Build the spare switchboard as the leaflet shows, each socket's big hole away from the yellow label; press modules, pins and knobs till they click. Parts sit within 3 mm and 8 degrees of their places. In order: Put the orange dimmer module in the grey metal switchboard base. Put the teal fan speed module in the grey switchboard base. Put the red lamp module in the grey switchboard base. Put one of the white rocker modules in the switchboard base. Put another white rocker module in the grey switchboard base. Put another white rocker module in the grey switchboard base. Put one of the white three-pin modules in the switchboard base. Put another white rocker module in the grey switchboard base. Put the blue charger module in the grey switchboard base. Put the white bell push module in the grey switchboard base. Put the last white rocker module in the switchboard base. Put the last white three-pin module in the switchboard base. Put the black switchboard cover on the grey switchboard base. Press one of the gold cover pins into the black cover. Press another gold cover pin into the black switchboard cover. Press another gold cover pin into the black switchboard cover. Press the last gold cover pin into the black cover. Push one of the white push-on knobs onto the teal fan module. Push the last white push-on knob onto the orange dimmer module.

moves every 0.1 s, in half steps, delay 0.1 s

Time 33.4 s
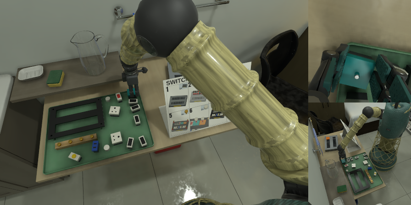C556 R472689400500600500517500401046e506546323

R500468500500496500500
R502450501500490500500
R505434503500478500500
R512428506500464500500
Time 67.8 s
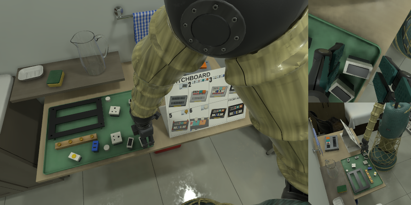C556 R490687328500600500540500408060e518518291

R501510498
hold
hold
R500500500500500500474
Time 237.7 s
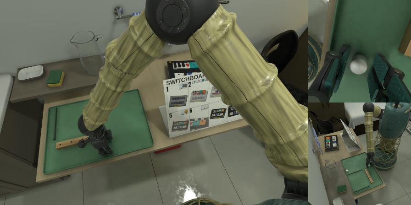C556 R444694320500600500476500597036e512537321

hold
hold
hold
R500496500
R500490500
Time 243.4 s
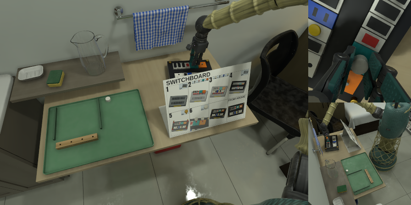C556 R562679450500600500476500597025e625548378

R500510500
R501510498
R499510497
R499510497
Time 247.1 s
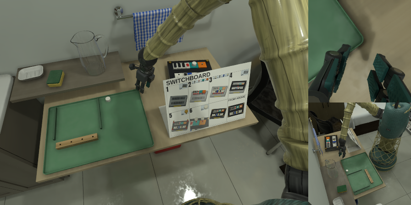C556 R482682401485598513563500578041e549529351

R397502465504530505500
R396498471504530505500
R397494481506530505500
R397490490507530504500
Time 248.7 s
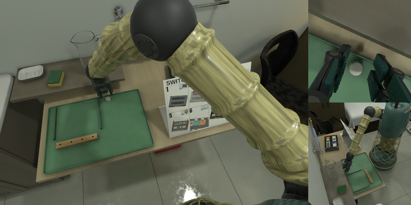C556 R433683393488595529592500540041e505544319

R501522498
R501528498
R500532500
R498528499
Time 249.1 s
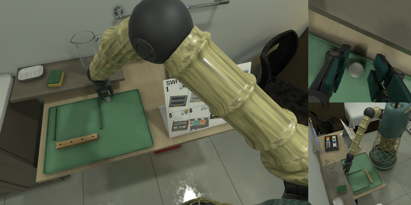C556 R434688393488595528592500540041e503547320

R499518497
R501508498
hold
R500500500
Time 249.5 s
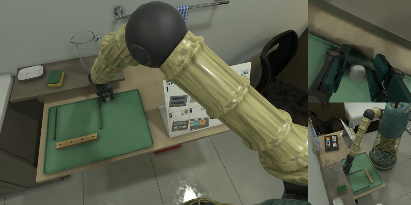C556 R433692393488595528592500540041e502550321

R500500500500500500474
hold
hold
hold
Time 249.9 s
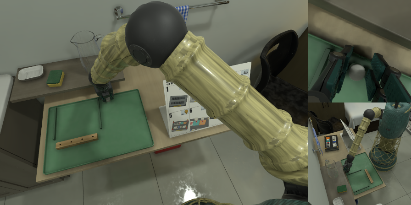C556 R434692393488595529592500540027e502550321

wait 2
R500498500
R500492500
R501480498
R507470495500502500500
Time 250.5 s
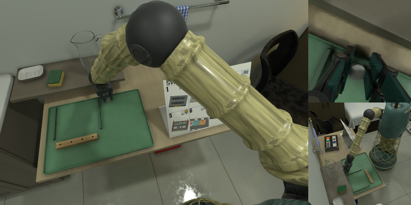C556 R434692393488595528592500540027e502550321

R521470490500506500500
R534476490500510500500
R552482495500512500500
R568488499498516499500
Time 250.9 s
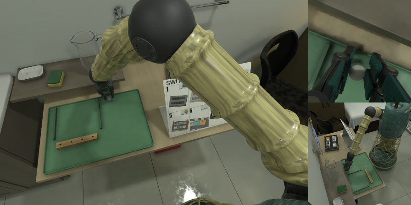C556 R438686391489595529593500536027e504544317

R584498507498518499500
R595506517500520500500
R599504530500522500500
R599498539501522498500
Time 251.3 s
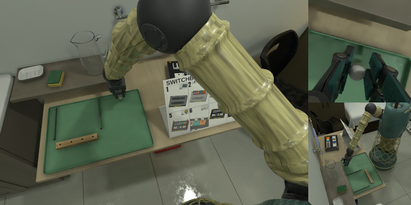C556 R455685393492595530597501524027e509537317

R602490548499522497500
R600486551501520498500
R597486552500520500500
R597486552500522500500
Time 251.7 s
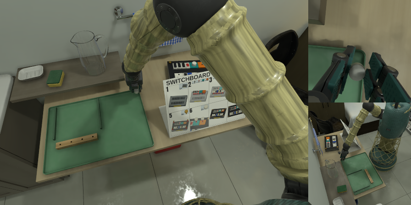C556 R477684403497595531600500508027e516533322

R597484552501522498500
R597482552501522498500
R597482552501522498500
R597484552500520500500
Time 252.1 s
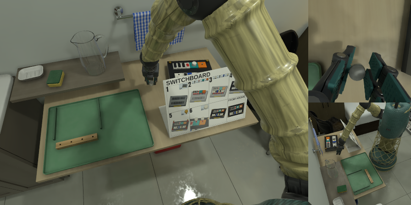C556 R499680415502595531600500491027e524530329

R600484551500520500500
R601484549501522498500
R599484548501522498500
R597484547501522498500
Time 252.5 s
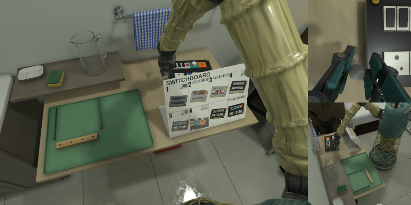C556 R521677427507595530597501476027e534527337

R600484547500522500500
R600486547500520500500e549496536
R598486546501520498500e545500534
R594486544501520498500e538502531
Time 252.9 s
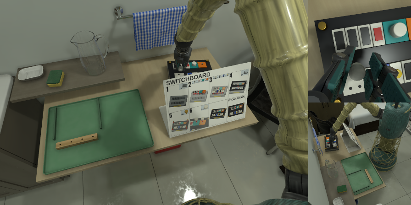C556 R543674437511595528592501460027e544526344

R587488540501520498500
R585490537501518498500
R575494534500516500500
R564498528500512500500
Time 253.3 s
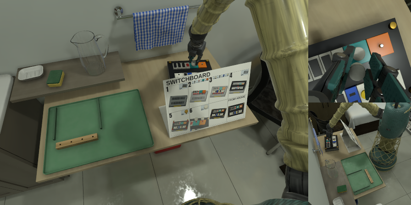C556 R562671446516595526585500447027e552527351

R552506522501508498500
R537510515501506498500
R527514509
R517516506500502500500
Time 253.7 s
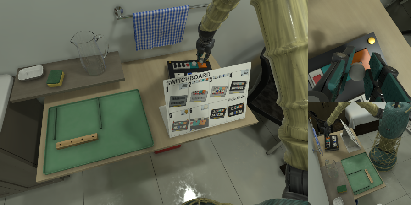C556 R574672452518595525581500441027e557529356

R509514505
R502510501
R501506498
hold
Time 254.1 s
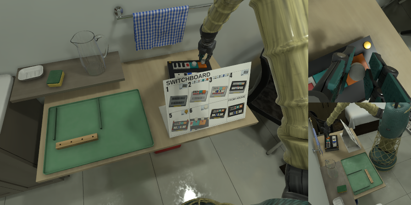C556 R577676453518595525581500441027e559531359

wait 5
R499498497
hold
R498498499
R498498499
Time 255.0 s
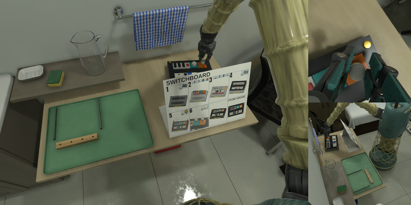C556 R577676453518595525581500441027e558531359

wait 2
R498500499
R496504500
R496508498
R498508499
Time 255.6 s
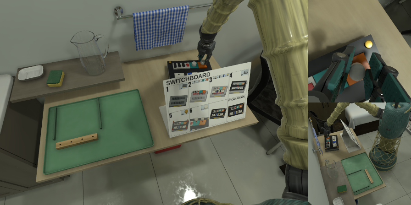C556 R576677453518595525581500441027e558532359

R500508500
R500510500
R500514500
R500514500
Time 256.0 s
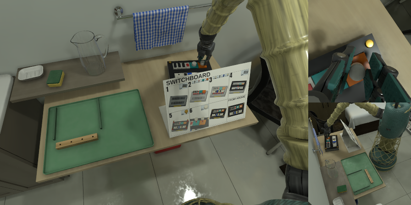C556 R576679453518595525581500441027e558533360

R500510500
R500512500
R500518500
R500522500
hold
